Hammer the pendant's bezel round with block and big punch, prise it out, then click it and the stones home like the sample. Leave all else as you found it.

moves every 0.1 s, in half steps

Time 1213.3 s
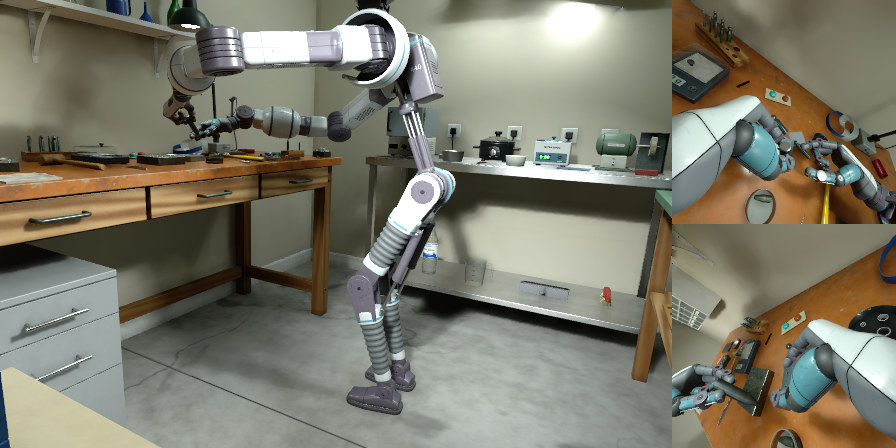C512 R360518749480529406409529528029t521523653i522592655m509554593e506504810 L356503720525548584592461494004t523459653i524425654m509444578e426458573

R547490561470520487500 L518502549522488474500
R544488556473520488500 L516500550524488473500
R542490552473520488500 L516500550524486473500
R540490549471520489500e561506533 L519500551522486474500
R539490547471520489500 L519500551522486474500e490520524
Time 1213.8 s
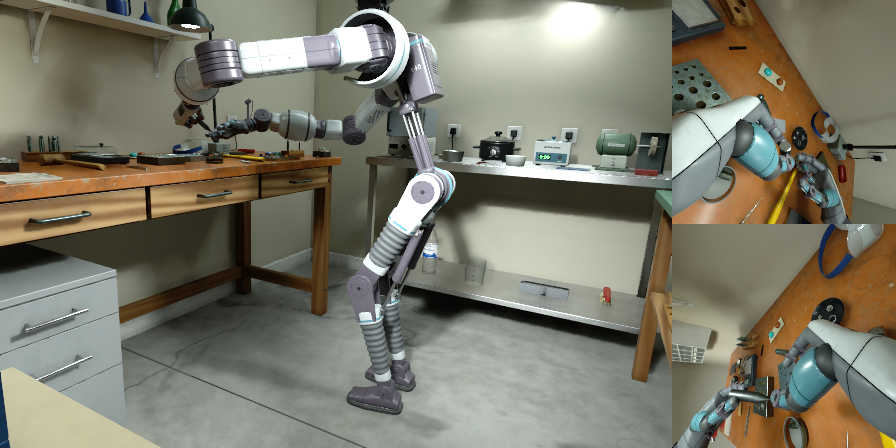C512 R371514764463507407419548535029t521523653i522592655m509554593e525508820 L361502734523522595580441495004t523459653i524425654m509444578e423465580

R538488545471520489500 L520498553525486475500e491522525
R538490545470522487500 L519498551525486475500
R538486545471522489500 L520500553524486473500
R539488542473520488500 L520500553524486473500
R539488542473520488500 L520500553522486474500
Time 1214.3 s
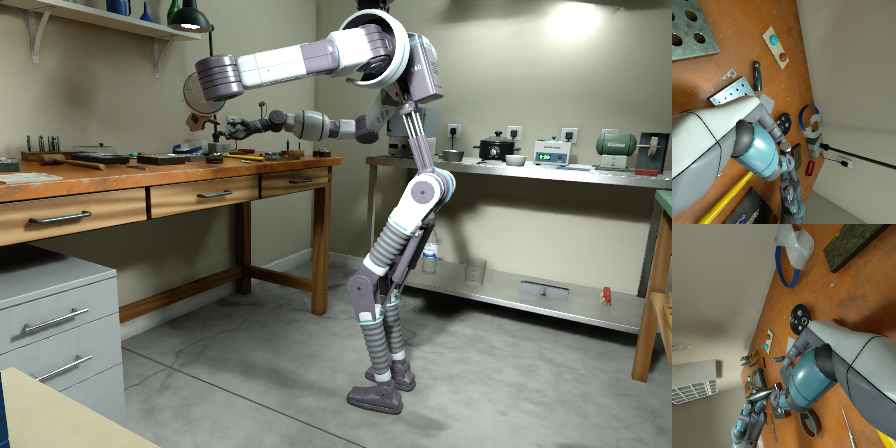C512 R381509777445488417434566535029t521523653i522592655m509554593e541507828 L366501749512496599565425489004t523459653i524425654m509444578e422474588

R540488544471520489500 L518498554524486473500
R539488542471520489500 L521500555524486473500
R538486541471520489500e551482522 L520500548521488477500e520592541
R537486539473520488500e547484520 L515496540517490481500e529594541
R528488530475518488500e537494509 L511500528513492486500e527576533
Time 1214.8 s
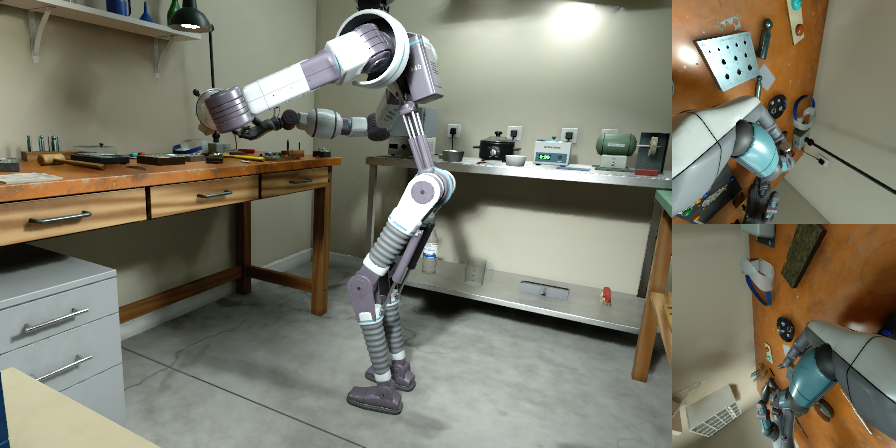C512 R390505789428476435448581527029t521523653i522592655m509554593e555503834 L369500762499477597549415480004t523459653i524425654m509444578e425495598

R516488516479514491500 L507498517511494492500e520550523
R502490495485510494500 L502500508e511526512
R488492479492506498500
R479494470
R479498470
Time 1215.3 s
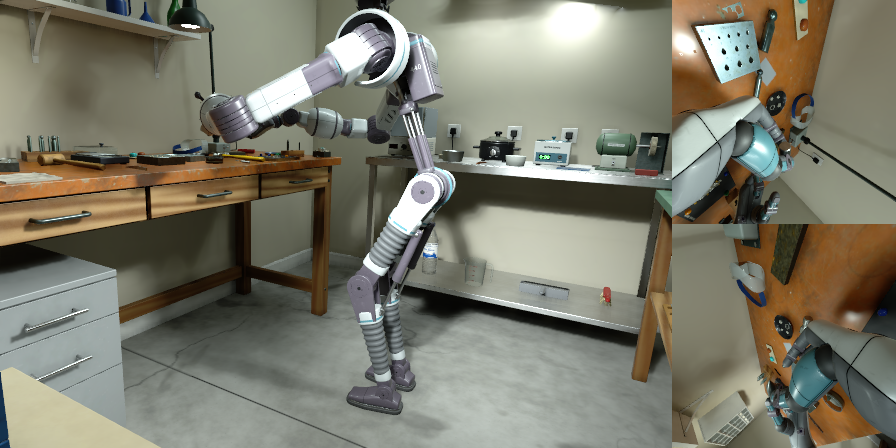C512 R388503786423473442453585522029t521523653i522592655m509554593e555506832 L370500763496473596548415478004t523459653i524425654m509444578e428501601

R483496477
R490498485
R496500493
hold
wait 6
L500498500
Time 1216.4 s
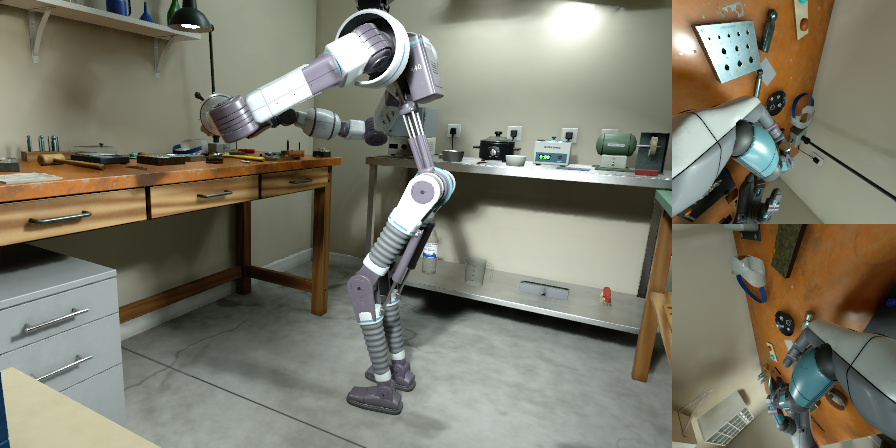C512 R387503783423473442453585522029t521523653i522592655m509554593e552509830 L370500763496473596548415478004t523459653i524425654m509444578e428501601

R499498498 L500496500
R499496498
hold
hold
hold
R492496493t500504500i501495500
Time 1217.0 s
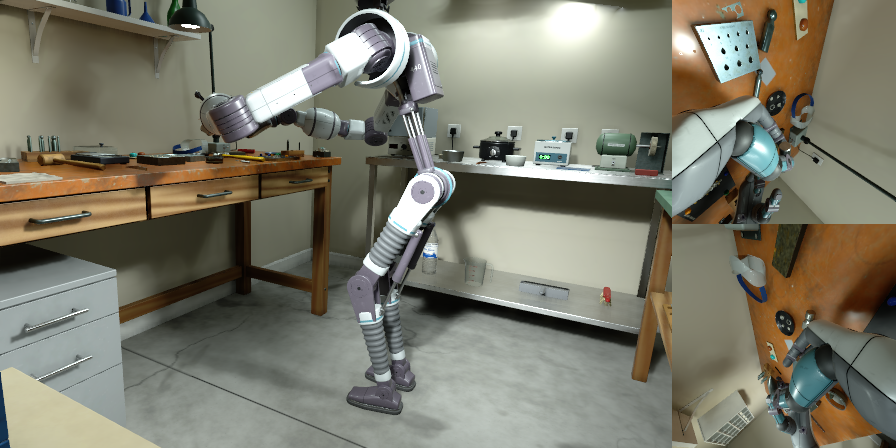C512 R386502783423473442453585522029t521524653i522592655m509554593e552509830 L370499763496473596548415478004t523459653i524425654m509444578e428501601

R482492485502502499500t500505500i501494500
R470488475t500505500
R465486469t500504500e459508484
R468486472t501507498i501491498m500500499
R477490479t499500500i500498500m499500500
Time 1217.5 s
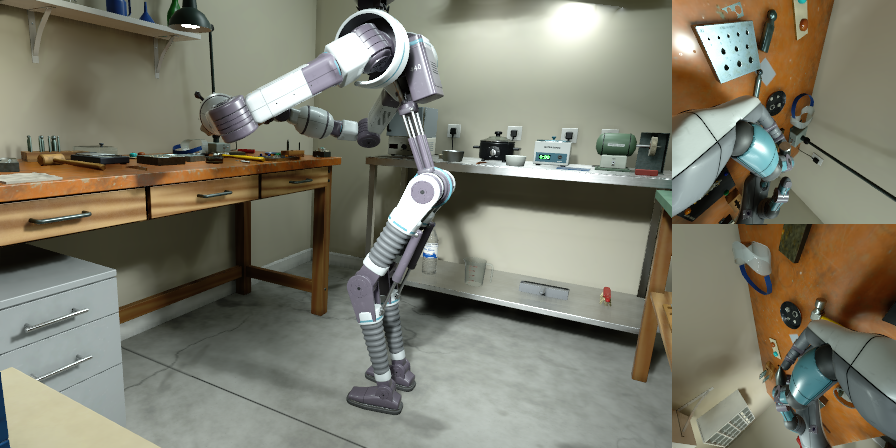C512 R378499776423473442453585523015t522532652i523582654m509554592e543511826 L370499763496473596548415478004t523459653i524425654m509444578e428501601

R486494487t499502500i500497500
R491494491t499501501i500498501 L503498501
Rt500504500i500496500
Rt500504500i500495500
R500500500t500505500i500499500
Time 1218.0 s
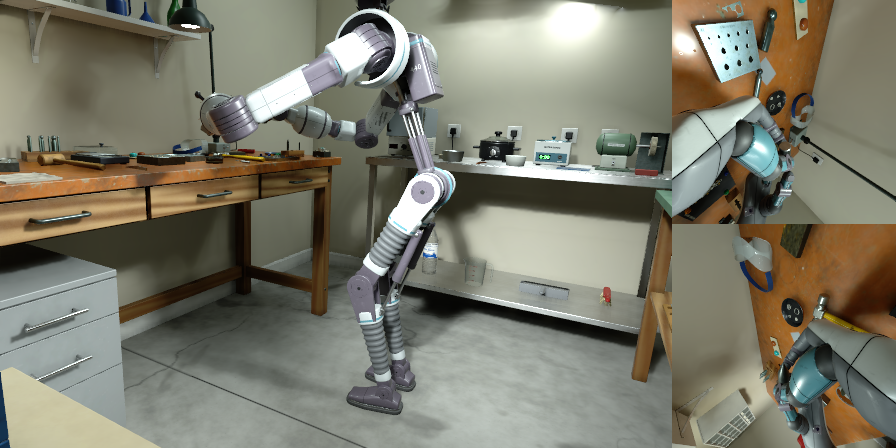C512 R377498775423473443453585523011t521535653i523579655m508554593e540512824 L370499763496473596548415478004t523459653i524425654m509444578e428501602

hold
Rt500504500i500501500
Rt500504500
Rt500504500
Rt500504500
Rt500501500i500497500
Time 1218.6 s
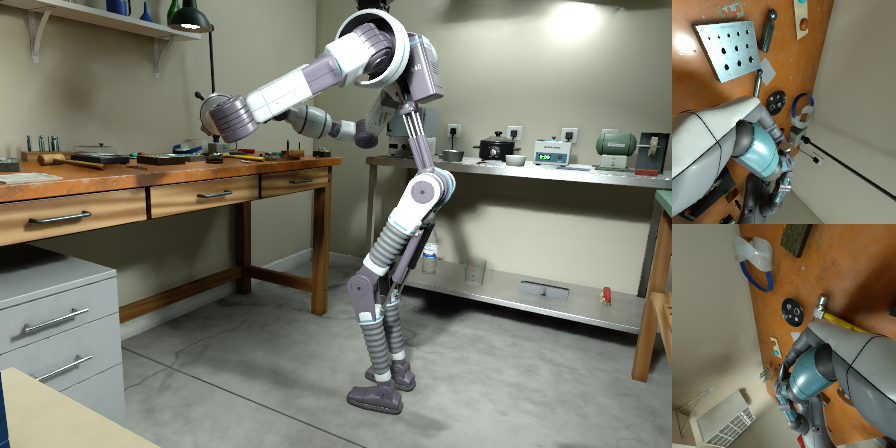C512 R377498775423473443453585523005t521541653i523580655m508554593e540512824 L370499763496473596548415478004t523459653i524425654m509444578e428501601

Rt501512496i502484496m501500498
Rt503525491i505472490m501499496
Rt504533486i506466485
Rm500500496 L500500500499500498500t507469488i505527489
Rt503533486i504466485m500500496 Lt502489497i501510497
Rt504529489i502470488m500500496 L499498498t500501500i499500500e506514503
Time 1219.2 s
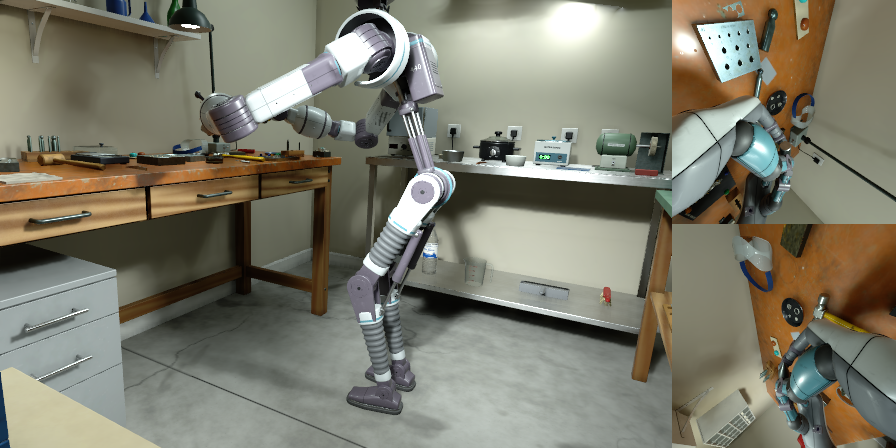C512 R377498775423473443453585523001t521544652i528577655m509554586e540512824 L370499763496474596547415478005t522460653i524424655m509444578e428501602

Rt504531487i502467486m500500496 Li499500500e506516503
Rt507531487m500500496 Lt501502500i500501499
Rt505520491m500500496 Lt500504500i500498500m500500502
Ri502479490m500500497 Lt499507500i499493500m500501506
Rt505491505i497509504m500500511 Lt499507500i499492500m500503507
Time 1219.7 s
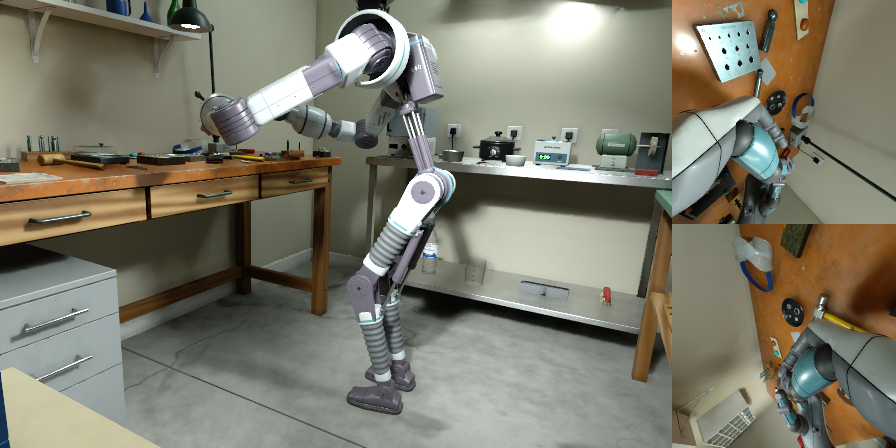C512 R377498775423473443453585523000t515555649i525564652m509554581e540512824 L370499763496474596547414478012t522465653i523419654m509445583e429503602

Rt506495505i498507504 Li499495500m500501508
Rt506497504i499504503 Lm500499505
Rt502501501i500498501 Lm500499505
Rt501502500i501494500
Rt502511497i502490497m500500499 Lm500500503
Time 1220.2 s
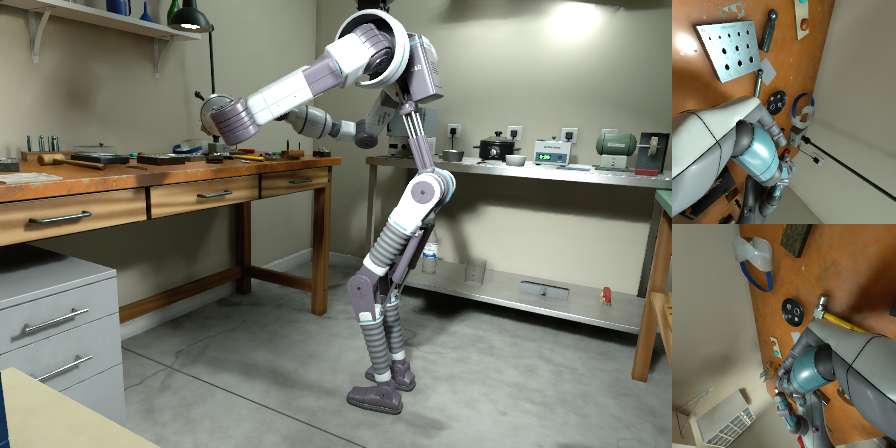C512 R377498775423473443453585523000t521551654i525568656m509554593e540512824 L370499763496474596547414478017t521468653i523416654m509446591e429503602

Rt503520492i504480492m500500497
Rt502520492i503481492m500499496
Ri503482492m500500496 Lm499500501
Rt501510496i501490496m500500496 Li500499501
Rt501502499i500497499m500500496 Lt500506502i499492502m500500501
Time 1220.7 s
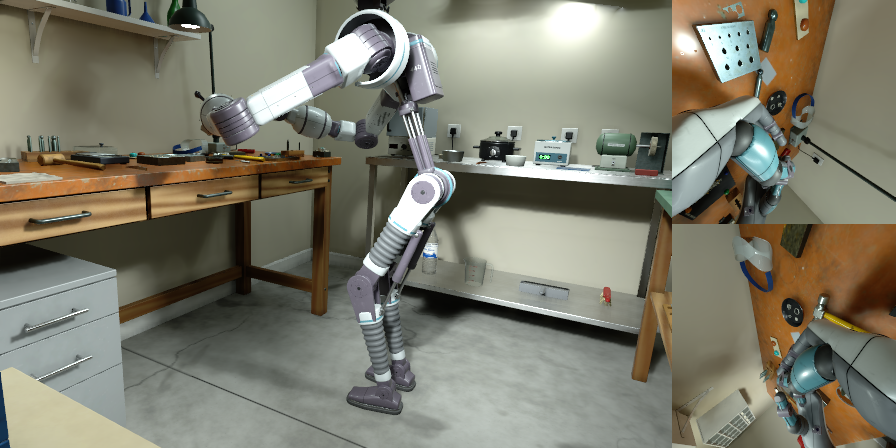C512 R377498775423473443453585523000t521553653i526567655m509554587e540512824 L370499763496474596547414478018t521469653i523414655m508446593e429503602

Rt500500499i499499500m500500496 Lt499520503i498477502
Rm500500496 Lt500534501i499465499
Rm500501498 Lt500536497i500466496
Ri500498499m500501501 Lt501525496i501479496
hold
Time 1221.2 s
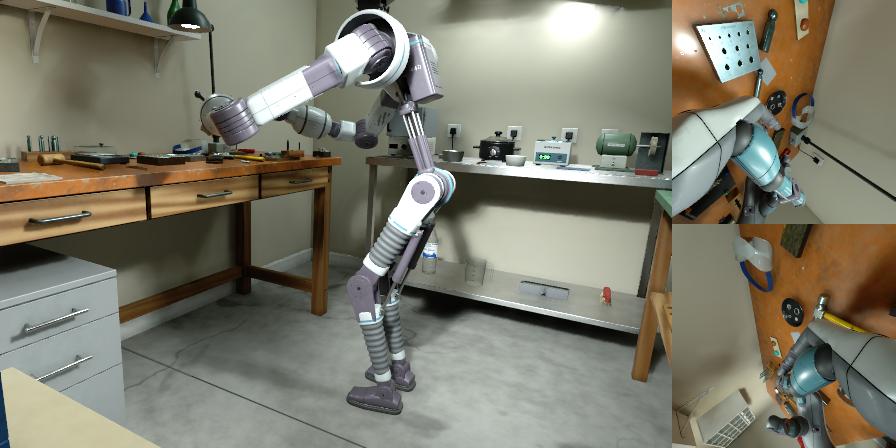C512 R377498775423473443453585523000t521551652i526568655m509555583e540512824 L370499763496474596547414478082t521511652i522372653m509446593e429503602

Rm500500502
hold
Lt500501500
hold
hold
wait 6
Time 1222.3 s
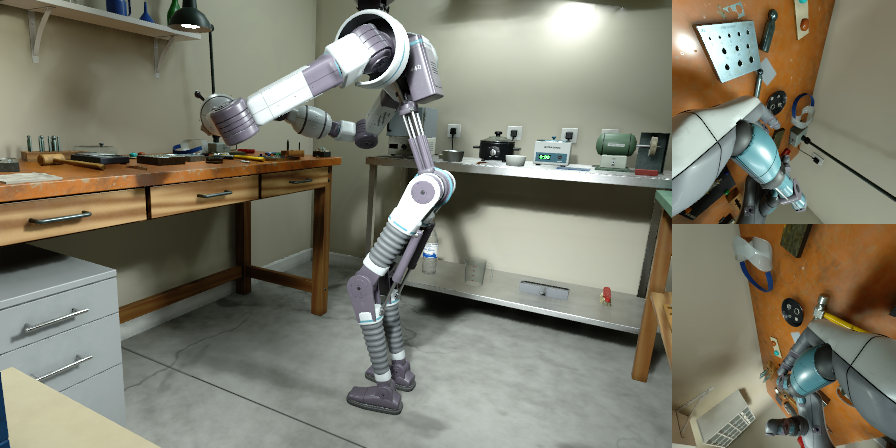C512 R377498775423473443453585523000t521551652i525568655m509555585e540512824 L370499763496474596547414478085t522514652i522371653m509446593e429503602

R500500500503500496500t500501500i500499500m500500501 L499502489t500497501i500509502
R502502499508498493500t500493500i499506500m500500503 L495504478t500494502i500513502e509506484
R504502498512498489500t500483500i498515500m500500506 L491506464497502504500t500491501i500514501e512504473
R505502497516496484500t501480500i498518500m500500507 L488508454494504506500t500490501i500511500e507486462
R505500497522494481500 L485508449490508510500t499490500i499510500
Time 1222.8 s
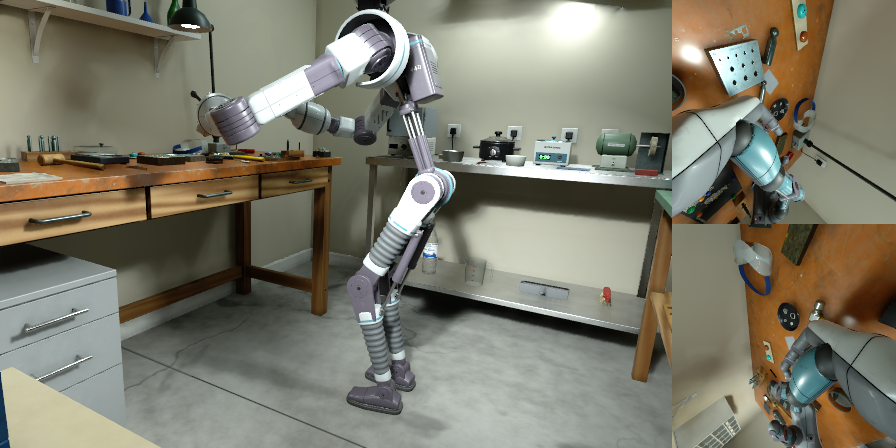C512 R377499774422487439461587532015t521534653i523584655m509554592e538508827 L368501755499477597549415480065t522502654i522389655m509446593e430503596

R506502494526494477500i499505500 L486508449485512515500t499490499i499510497
R506506494527494474500 L486510453481516520500t500490500i501510492
R504502495528494476500t500500501 L485508460477518524500t500491500i502510487
R504504495528494476500 L485508465475518525500t501491496i503509484
R504504495527494474500i500499499e461452508 L488508466477518524500t501490489i502508489
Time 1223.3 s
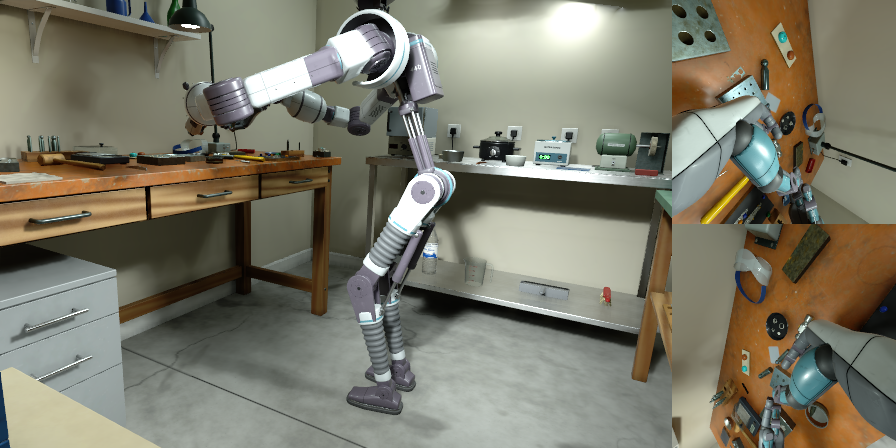C512 R379502773426520436478583551020t521530653i523586655m509554593e531497830 L365504743516497599563424488039t522486651i524408638m509446593e428489587

R504502495527496474500 L488506466477518524500t502490484i502508495
R505502493528494476500 L487506464475518525500t502491484i501503499
R505506493528494476500 L488510466474518523500t501491490i500504500
R503504494527494474500 L487506468476518522500t500493497i500501500
R502504492527494474500e448454492 L487506468477518524500t500497502i501506498m500500498
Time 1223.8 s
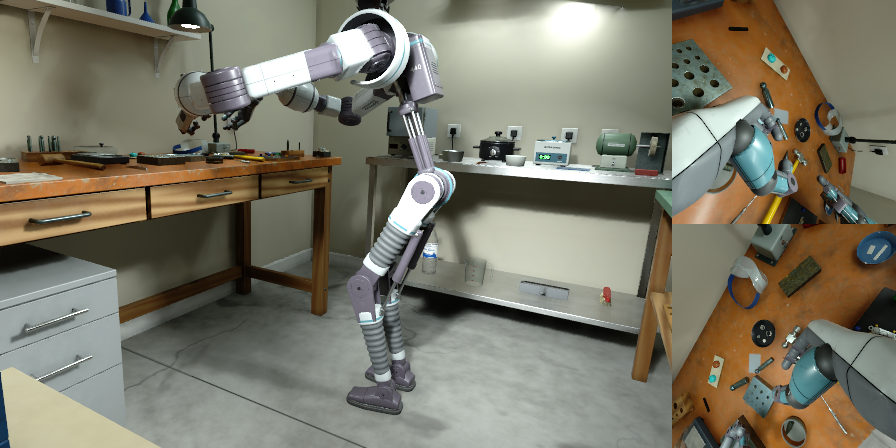C512 R381505772438552442493571570019t521530653i523585654m509554593e519486830 L362507734530524592577437491022t524472634i525414635m509446593e426482583

R502506492527494474500 L488506466477518524500t500504500i500501500m499500500
R502504492528494476500 L491508466476518522500t500501499e493472492
R502504492528496476500 L489506467477518524500t500497498m500500501e494470494
R502506492528496476500 L489506467477518524500t500497499
R502506492527494474500 L489508467477518524500t500497499i500503499
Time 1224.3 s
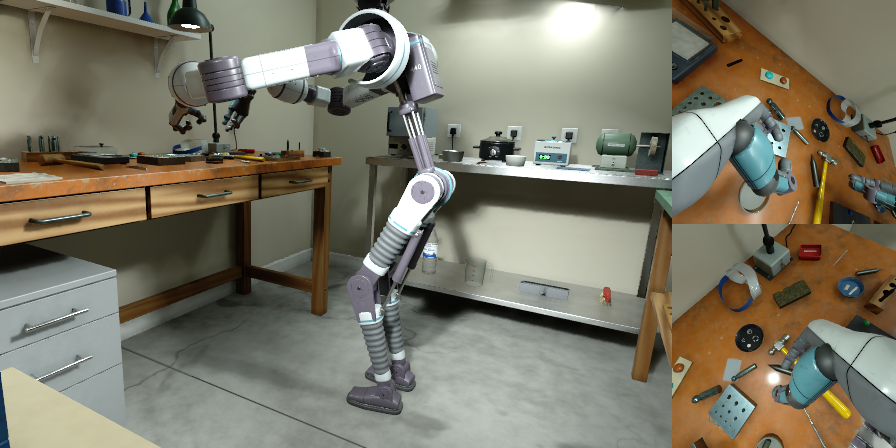C512 R383507771455577456503551586019t521530653i523585654m509554593e506475826 L360510724536551578588454489020t524471633i525415635m508446593e425475581

R501508490527494474500 L492510468475518525500t501490497i502510496m500500497
R501506490528494476500 L492506468475518525500t500498500i500499500m500499500
R501506490528494476500 L493506470476518522500m500500501
R503508489527496474500e447462465 L493508470476518522500
R500508488527496474500e447448465 L492508468477518524500
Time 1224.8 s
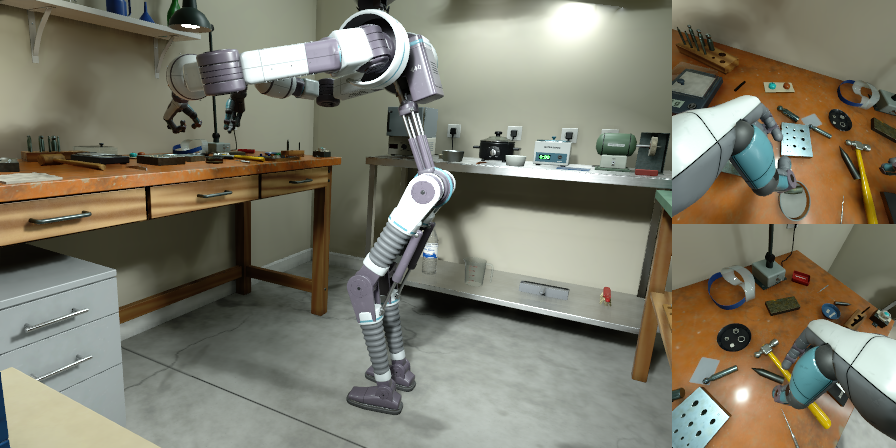C512 R385510769477594476508527596019t521530653i523585654m509554593e492466817 L358514714534575558594472482018t524468633i525415635m508446593e425471580

R501510490528494476500e450438463 L492510468477518524500
R501510490526494477500e454438461 L492506468477516524500
R502514492524496478500e457444460 L493508470477518524500
R503530494522496481500e464458463 L495512471477518524500
R502536495516496487500e471466468 L494508472477518524500
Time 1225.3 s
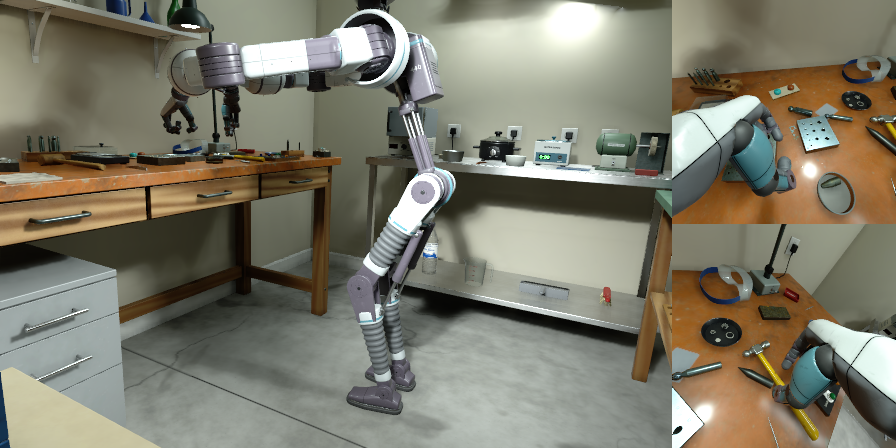C512 R386516768497600497506503600019t521530653i523585654m509554593e480451807 L355517705522591535595488471018t524468633i525415635m508446593e425467578

R501546497509498491500e480476477 L494510469477518524500
R500544500504500495500e486482483 L494510469477518524500
R499536498e492496490 L494512469476516522500
R500524500e498506496 L495510471476516522500
L497518474478516521500
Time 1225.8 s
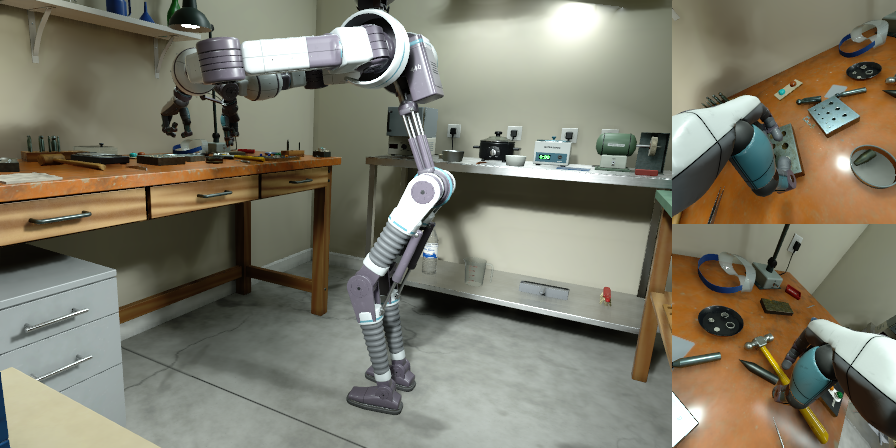C512 R386525767500600500506500600019t521530653i523585654m509554593e477448803 L353520695505599511590501456018t524468633i525415635m508446593e426464575

R500502500 L497524479483514519500
L498534483487510514500
L498534488493506508500
L497526495497502504500
L499520498498500501500
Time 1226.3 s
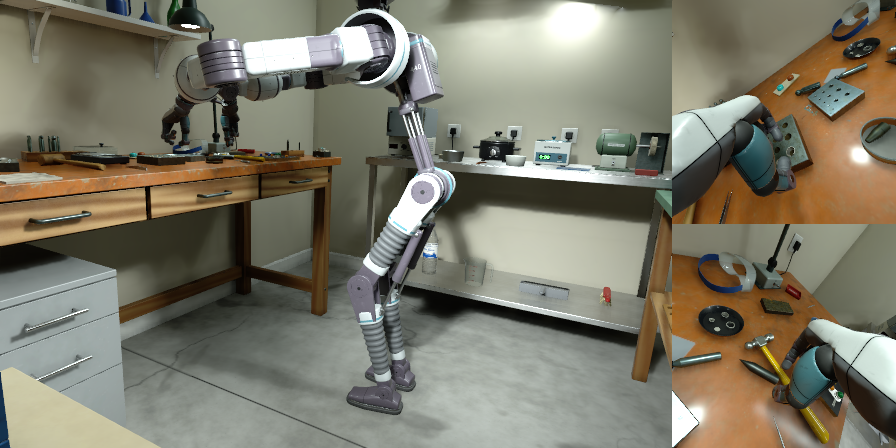C512 R386525767500600500506500600019t521530653i523585654m509554593e477449803 L352528692496600503587505451018t524468633i525415635m508446593e427466574

L501512502
hold
hold
hold
R500502500
hold
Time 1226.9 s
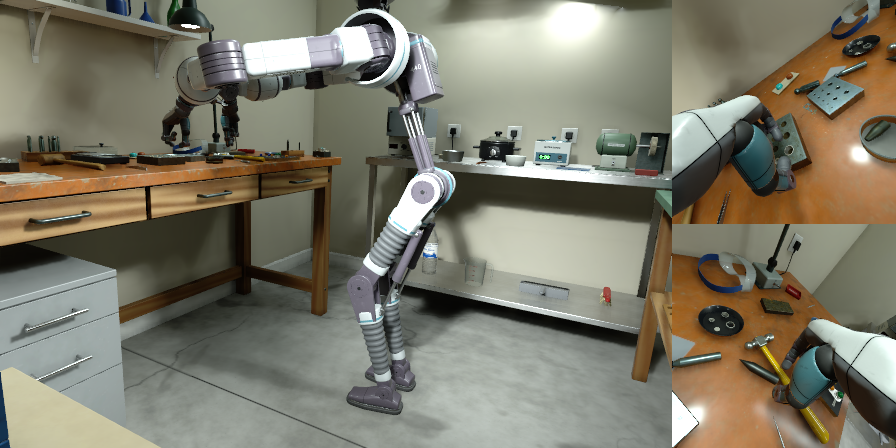C512 R386526767500600500506500600019t521530653i523585654m509554593e477449803 L352529692496600502587505451018t524468633i525415635m508446593e427466574

hold
hold
R493504504t500501500i499501501
R484510509t500507499i500496500m500500499
R473518513t500501500i499500500m499500500
R464524517i500499500
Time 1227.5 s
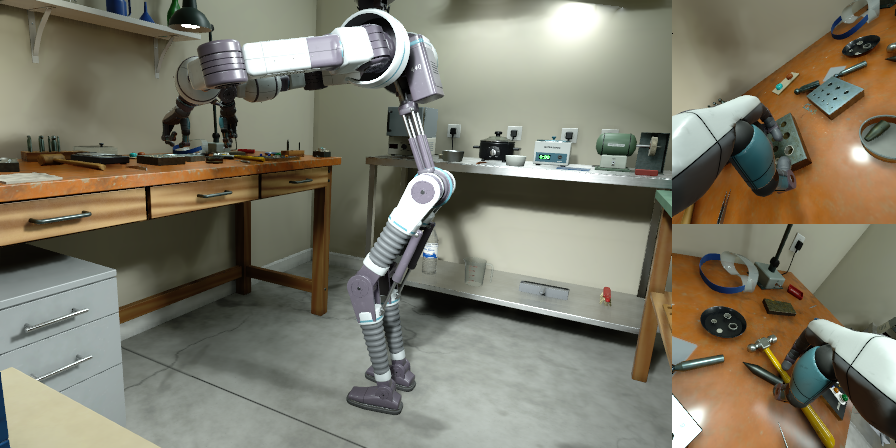C512 R383528769500600500506500600015t522534653i523584655m509554592e476450801 L352529692496600502587505451018t524468633i525415635m508446593e427466574

R465526515i500501500
R471528514
R481528506t500499500e491510487
R488528502e492508490 L502500499e499494498
R494520501
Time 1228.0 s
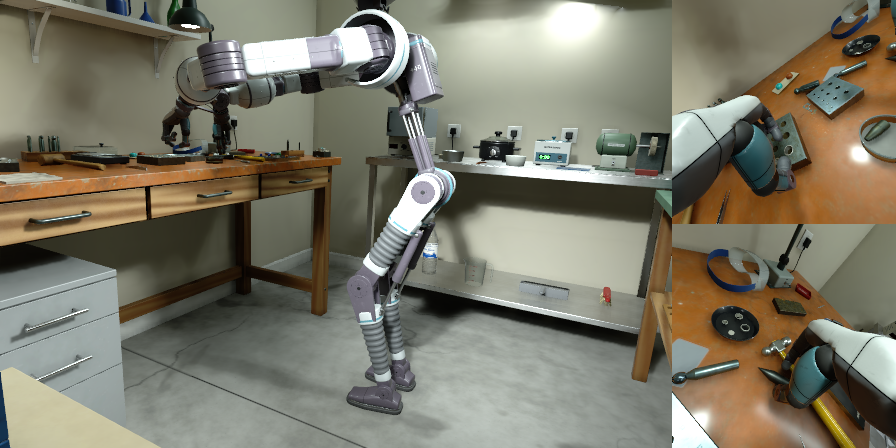C512 R376536772501600500506500600018t521531653i523584655m508555593e472454796 L352529692496600502587504451018t524468633i525415635m508446593e427466574

R496510502
L500500500
R499502498
R499500498
hold
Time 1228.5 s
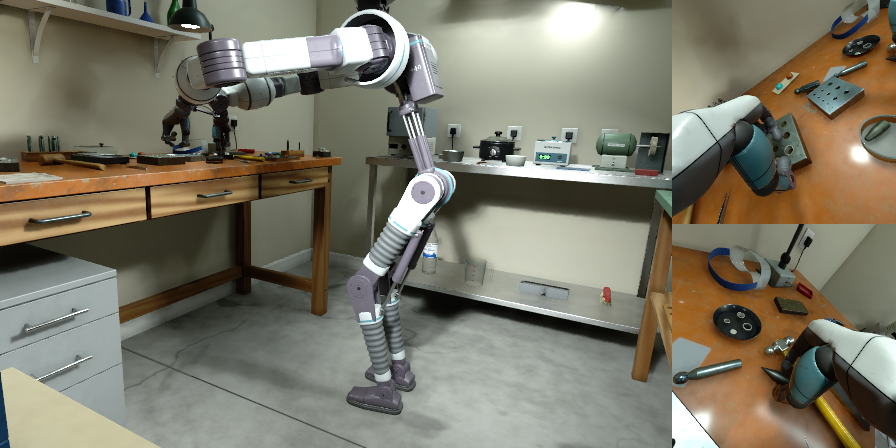C512 R375537772500600500506500600018t521531653i523584655m508555593e472455796 L352529692496600502587505451018t524468633i525415635m508446593e427466574

hold
R500502500
R500504500
R500508500
R500510500
R499508498
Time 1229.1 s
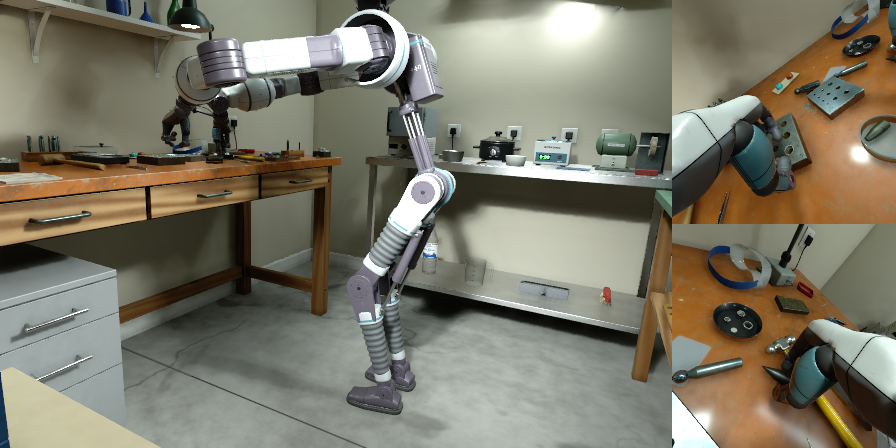C512 R375539772500600500506500600018t521531653i523584655m508555593e472456796 L352529692496600502587505451018t524468633i525415635m508446593e427466574

R499506498501500502500
R500506500
R501506502
R500504500
R500506500
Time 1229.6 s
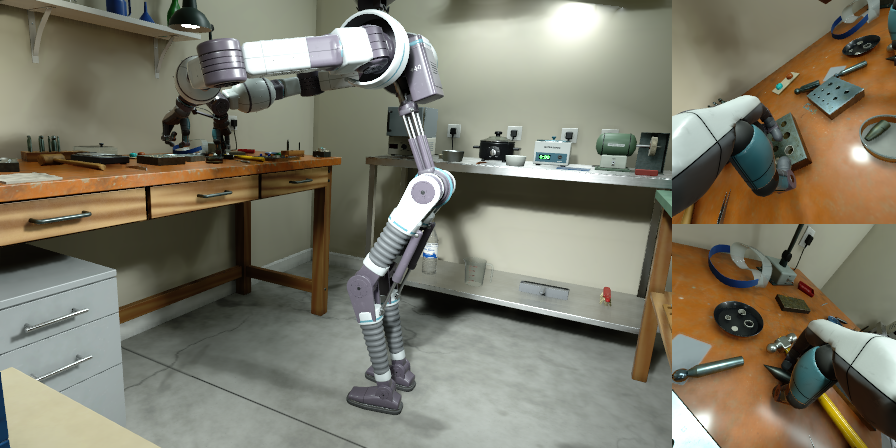C512 R375540772499600500506500600018t521531653i523584655m508555593e472457795 L352529692496600502587505451018t524468633i525415635m508446593e427466574

R500506500
R500500500
hold
hold
hold
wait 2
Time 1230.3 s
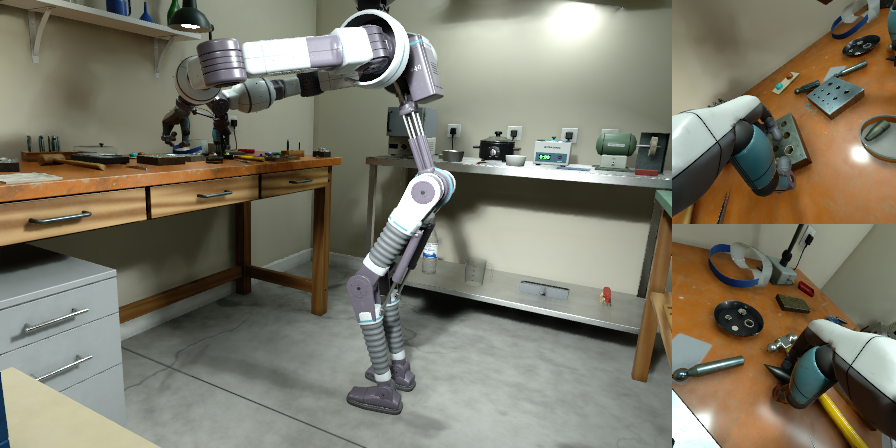C512 R375540772499600500506500600018t521531653i523584655m508555593e472457795 L352529692496600502587505451018t524468633i525415635m508446593e427466574

Rt500502500i500499500
Rt500506500i500496500
hold
Rt500505500i500496500
Rt500505500i500496500
Rt500505500i501496500
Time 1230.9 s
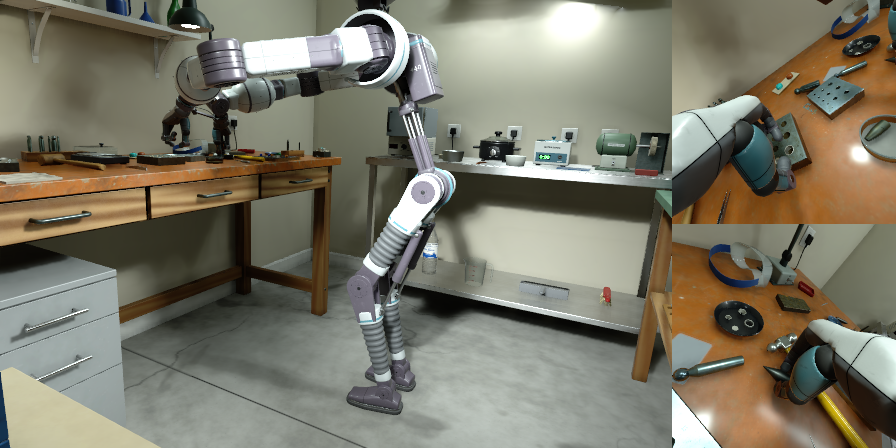C512 R375540772499600500506500600008t521539654i523579655m508554593e472457795 L352529692496600502587505451018t524468633i525415635m508446593e427466574

Rt500505500i501495500
R500500500t500502499i500498499
Rt500506498i500494498m501500498
Rt501510497i501490497m501499496
Rt501512496i502489497
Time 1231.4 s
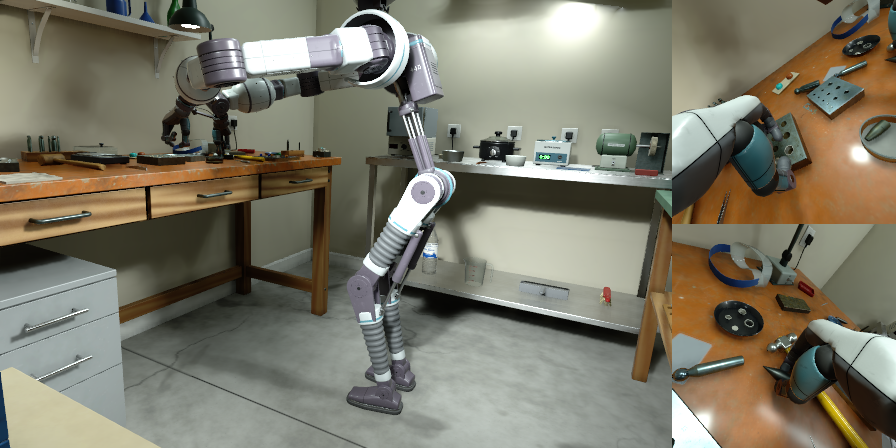C512 R375540772499600500506500600005t521540653i524577654m509554590e472457795 L352529692496600502587505451018t524468633i525415635m508446593e427466574

R500500500m500500496
Rt501511497m500500496
R500502500m500500496
Rm500500496
hold
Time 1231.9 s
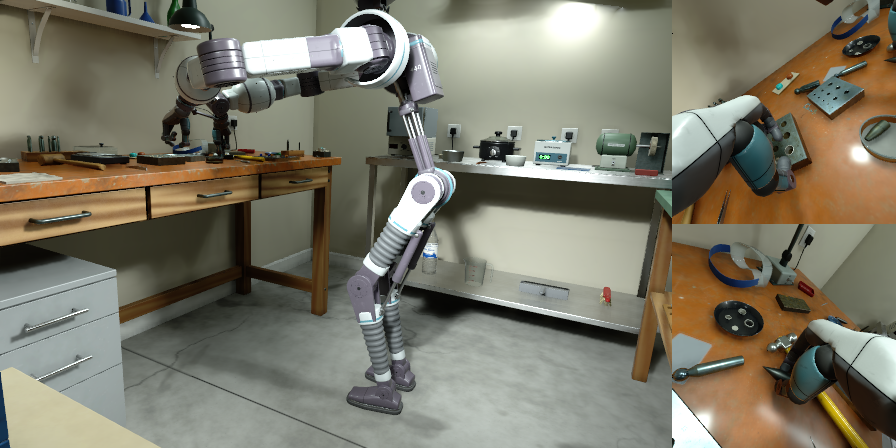C512 R375540772499600501506500600005t521541653i524577655m509554584e472457795 L352529692496600502587505451018t524468633i525415635m508446593e427466574

Rt502511497m500500496
hold
Rm500501497
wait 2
R500500500
R500496500
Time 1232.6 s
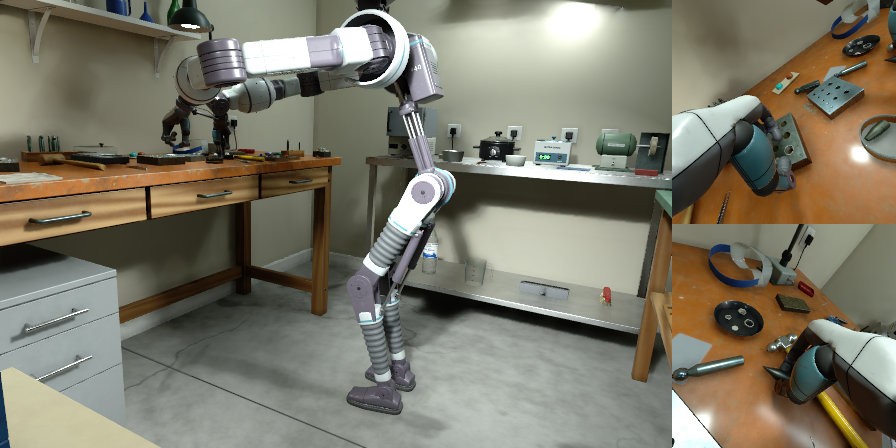C512 R375540772499600501506500600005t521541653i524577655m509555580e472457795 L352529692496600502587505451018t524468633i525415635m508446593e427466574

R498492501
R498486501
R500482500
R502480499
R504478500
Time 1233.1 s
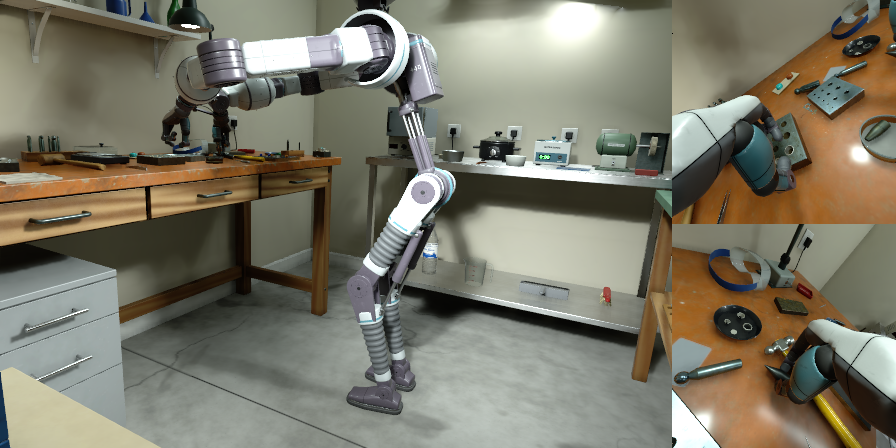C512 R375536772499600500506500600005t522541653i524577655m509555580e472456796 L352529692496600502587505451018t524468633i525415635m508446593e427466574

R507478501
R510478501
R512480500
R511482499
R511484499
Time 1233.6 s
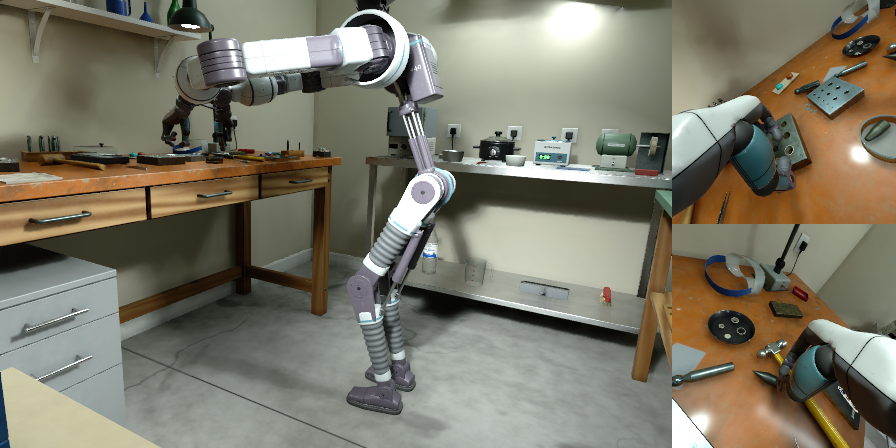C512 R378531772499600500506500600000t523550651i525568652m509555580e474453799 L352529692496600502587505451018t524468633i525415635m508446593e427466574

R511490499t500504499i500497499m500501499
R506494499
Rt499493503i499506503m499499514
Rt499496503i499505503
Rt499499502i500502502
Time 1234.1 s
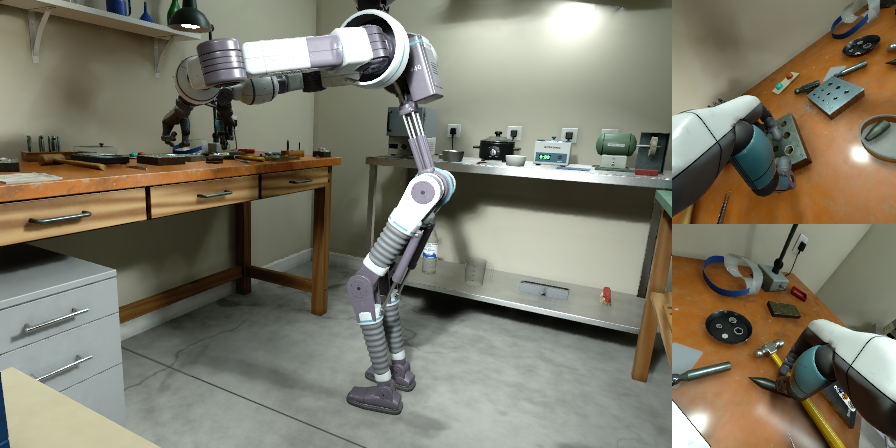C512 R379530772499600500506500600000t522546653i524573655m508554592e475452800 L352529692496600502587505451018t524468633i525415635m508446593e427466574

Rt499504500i500496500
Rt499505500i500495500
Rt500496500i500501500
Rt500491500i499506500
R500498500t500488500i499510500
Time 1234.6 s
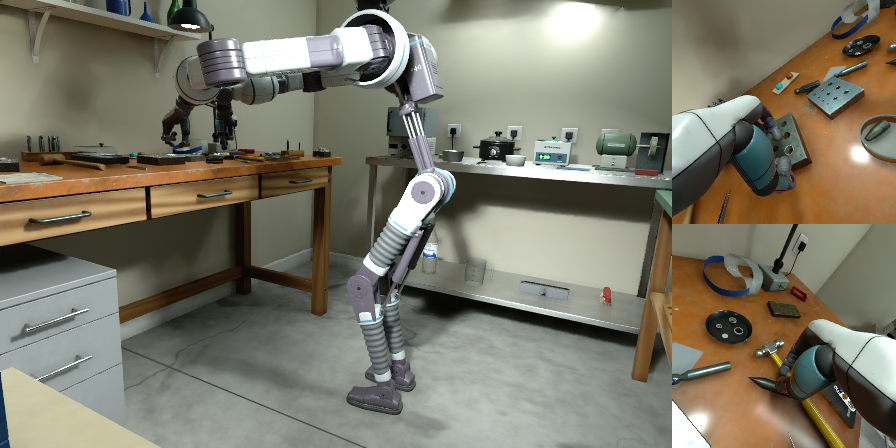C512 R379530772499600500506500600000t521543653i524573655m508554593e475452800 L352529692496600502587505451018t524468633i525415635m508446593e427466574

Rt500489500i499511500
Rt500490500i499510500
hold
hold
hold
hold
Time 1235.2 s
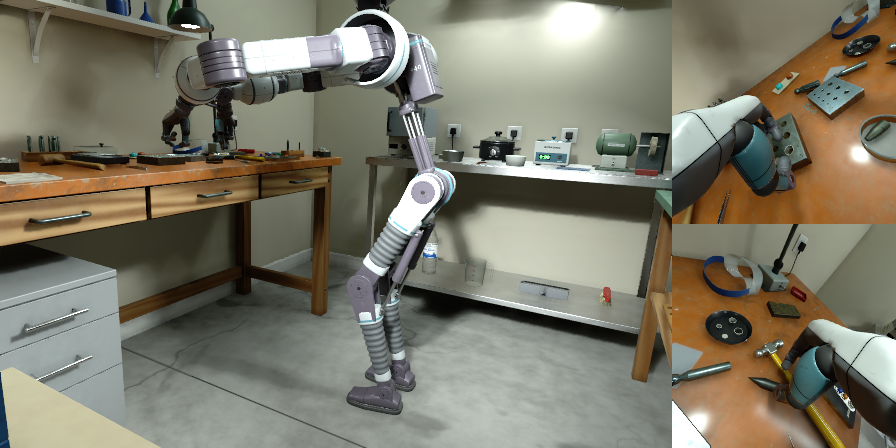C512 R379529772499600500506500600018t521531653i523585655m508555593e475452800 L352529692496600502587505451018t524468633i525415635m508446593e427466574

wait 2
R500498500
R500496500501500497500
R497498499501498490500
R494502497502498483500
R493506495504496475500
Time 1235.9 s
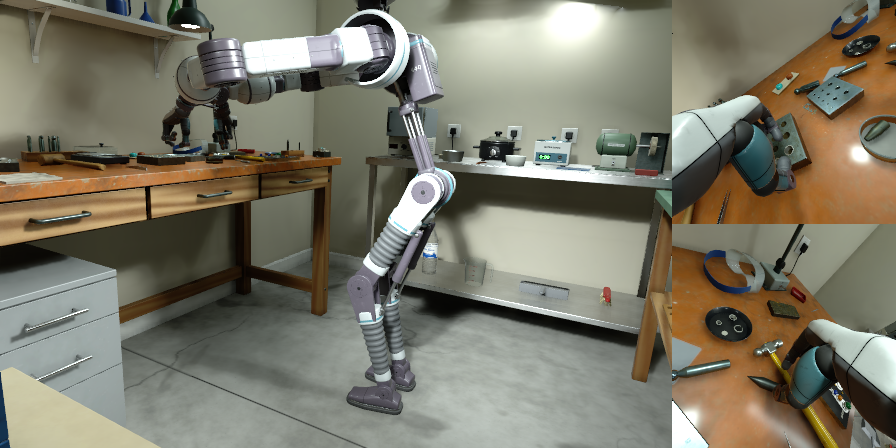C512 R379529771509600502505498600018t521531653i523585655m508555593e472452797 L352529692496600502587505451018t524468633i525415635m508446593e427466574

R491508496506494469500
R490508494505494468500
R492508493505496468500
R492510493507496467500
R491510496507494467500
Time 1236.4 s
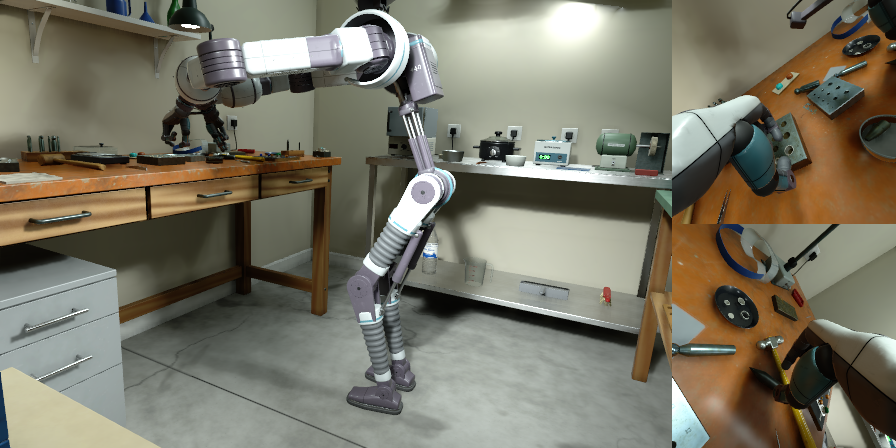C512 R378531770539592507498493600018t521531653i523585655m508555593e463454778 L352529692496600502587505451018t524468633i525415635m508446593e427466574

R493512495506494469500e473530417
R493514495505494472500e478536418
R495520496503496480500e483530432
R499524498503498489500
R498518501
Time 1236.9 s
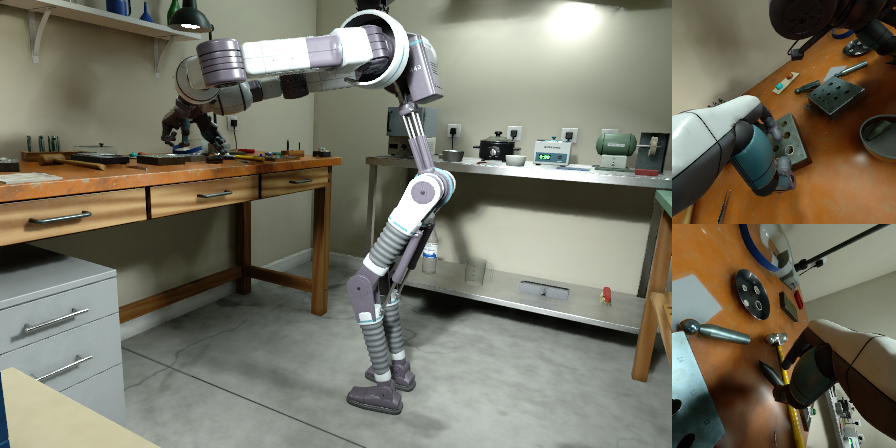C512 R377536770556582511494491599018t521531653i523585655m508555593e457462759 L352529692496600502587505451018t524468633i525415635m508446593e427466574

R500516500
R500508500
R500504500
hold
hold
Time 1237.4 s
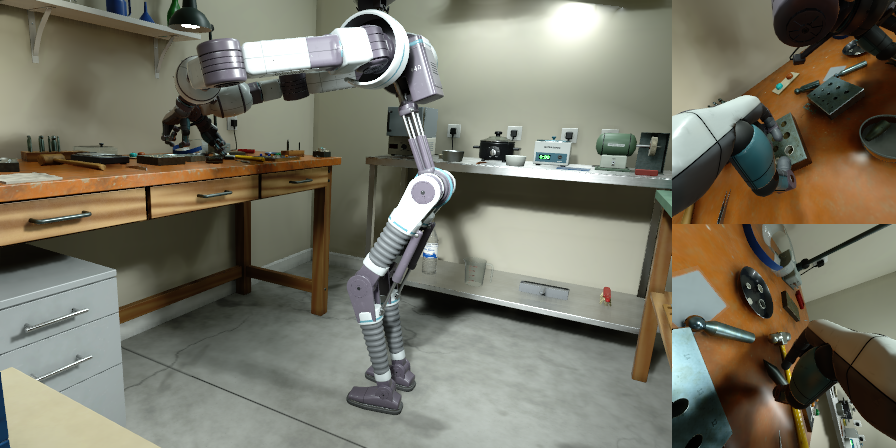C512 R377537770556582511493491599018t521531653i523585655m508555593e457463757 L352529692496600502587505451018t524468633i525415635m508446593e427466574

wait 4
R500502500
R497506499
R497508499502498499500
R497508499
R498508501
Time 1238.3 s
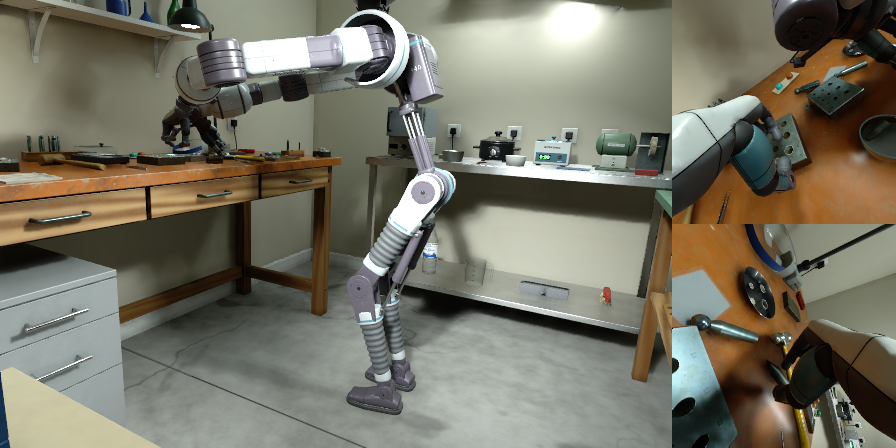C512 R377539770556582513493490599018t521531653i523585655m508555593e457464756 L352529692496600502587505451018t524468633i525415635m508446593e427466574

R500508500
R500506500
R500506500
R500506500
R500500500t501499500
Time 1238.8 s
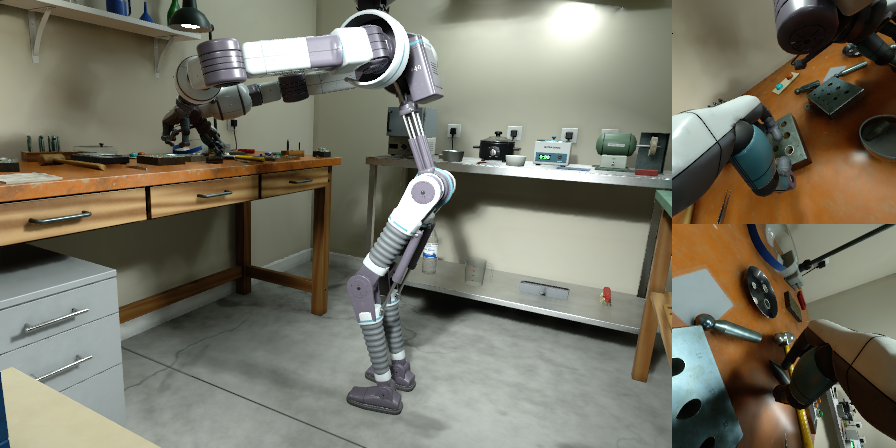C512 R377540770556582512493490599018t520531653i523585655m508555593e457465754 L352529692496600502587505451018t524468633i525415635m508446593e427466574

hold
hold
hold
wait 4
R500502500t501501500i500498500
Rt500504500i500495500
